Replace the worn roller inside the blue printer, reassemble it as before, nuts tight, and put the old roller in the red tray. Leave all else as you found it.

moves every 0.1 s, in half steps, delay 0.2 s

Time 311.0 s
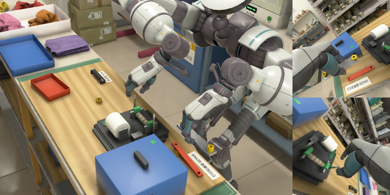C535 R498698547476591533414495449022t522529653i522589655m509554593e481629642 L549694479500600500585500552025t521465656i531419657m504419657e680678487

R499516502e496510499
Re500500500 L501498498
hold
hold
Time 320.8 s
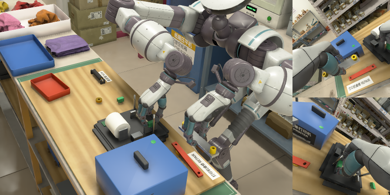C535 R513716524496600498412496452016t521531653i523580655m509554591e477647635 L550694477500600500585500552025t521465656i531419657m504419657e681678488

Rt501510498i501495498m500500496
Rt501511498i501495499m500500496
R498498499t501512498i501494499m500500496
R498482499t501513497i501493498m500500496
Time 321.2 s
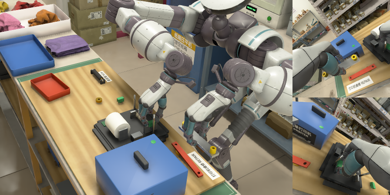C535 R513716524497600498412496452015t521531653i524579654m509555586e477647635 L550694477500600500585500552025t521465656i531419657m504419657e681678488

R500460500m500500496
R502428501t501512497i501491498e510458510
R500406503i501489498m500501497e512450514
R492404517t501510498e506452528
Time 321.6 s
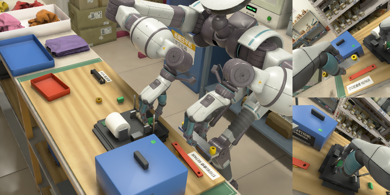C535 R513712524496600498412496452012t521535653i524580654m509555582e477646635 L550694477500600500585500552025t521465656i531419657m504419657e681678488

R480422535e496462543
R460450560e479476571
R447476583
R440494598
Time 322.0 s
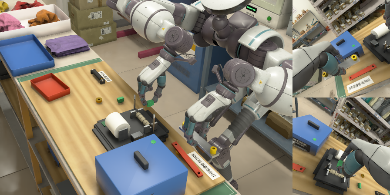C535 R510692529496600497412495452013t521535653i523580654m509556579e478636642 L550694477500600500585500552025t521465656i531419657m504419657e681678488

R440500601e466510611
R440506598e470512614
R444516593e475520608
R452544579e477534589
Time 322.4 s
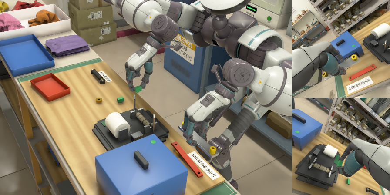C535 R498691549496600497412495452013t521534653i523580654m509556579e470637663 L550694477500600500585500552025t521465656i531419657m504419657e681678488

R463574563e479546568
R475596541e480554541
R486608524e483556518
R493606512e485552506
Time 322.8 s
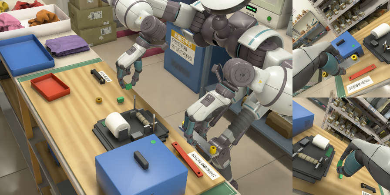C535 R488702565496600497412495452013t521534653i523580654m509556579e465643683 L550694477500600500585500552025t521465656i531419657m504419657e681678488

R497598508e488552496
R498570503e492538494
R500546503e495522496
R502518501e498508499
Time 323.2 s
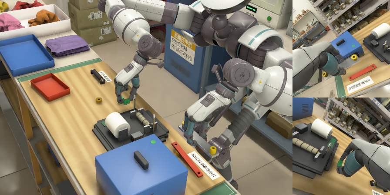C535 R486724568496600498412496452013t521534653i523580654m509556579e462655686 L550694477500600500585500552025t521465656i531419657m504419657e681677488

hold
R500502500
hold
hold
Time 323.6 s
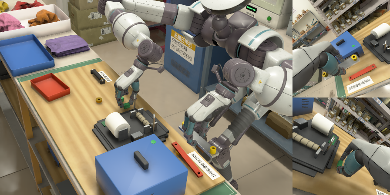C535 R486728568496600497412495452013t521535653i523580654m509556579e461658685 L550694477500600500585500552025t521465656i531419657m504419657e681678488

hold
Rt500505499i501494499
R500500500t501500500i500499500
R500500500500502500500t500499500i500501500
hold
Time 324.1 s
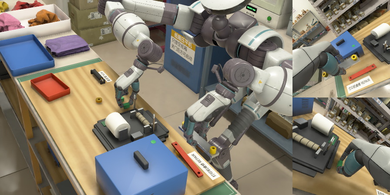C535 R486728568496600497412495452013t521534653i523580655m509556579e461658685 L550694477500600500585500552025t521465656i531419657m504419657e681678488

R500500500500502500500t500499500i500501500
R500496500500502500500t500499500i500501500
R501482498t500495500i499504500
R502460497t500496500
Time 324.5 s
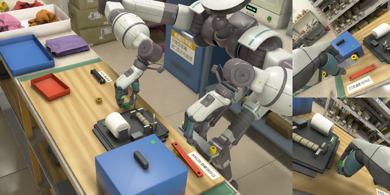C535 R486728568496600497412495453016t521533653i523582655m509556579e461658685 L550694477500600500585500552025t521465656i531419657m504419657e681678488

R502432494i499504500m500499503e508462503
R503410492i500502500m500499508e513448500
R506398489m500498509e515444497
R511400483i500501500m500499509e517448485
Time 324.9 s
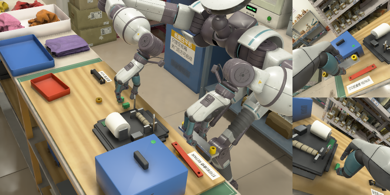C535 R487717567496600497411495454021t521529653i522586655m509555580e462654685 L550694477500600500585500552025t521465656i531419657m504419657e681678488

R520418465m500500503e517454462
R532442444500502500500m500500503e518462433
R544470425m499500503e520474408
R551492413502502501500e522482395
